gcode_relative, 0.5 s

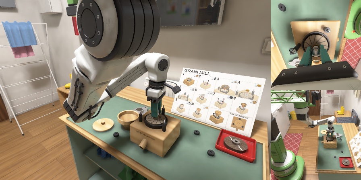R 667 96 161, 0 0 -100, -99 -16 0, 30. Camera 149 -194 516, 73 57 -38, 61 -79 -3

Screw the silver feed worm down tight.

G91 G1 X0.4 Y0.0 Z0.1 A0.1 B-0.4 C-3.9 S14.3
